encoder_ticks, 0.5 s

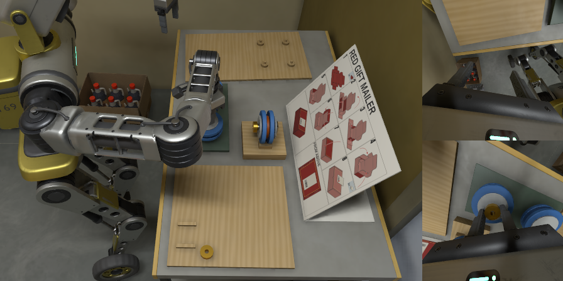R joints 99 31 -103 102 -84 81 -131, 431 -99 93, 0 0 -100, -35 94 0, 32. L joints 104 70 -99 110 -84 92 5, 400 322 141, 0 0 -100, -58 -82 0, 83. Torso joints 416. Base. Camera 269 -777 909, 15 58 -80, 97 -25 0
3176,2400,879,3205,1094,2964,559,32,3232,2840,922,3305,1095,3098,2109,83,416,0,0,2048

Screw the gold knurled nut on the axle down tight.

3187,2398,865,3205,1102,2955,946,26,3232,2840,922,3305,1095,3098,2110,83,416,0,0,2048
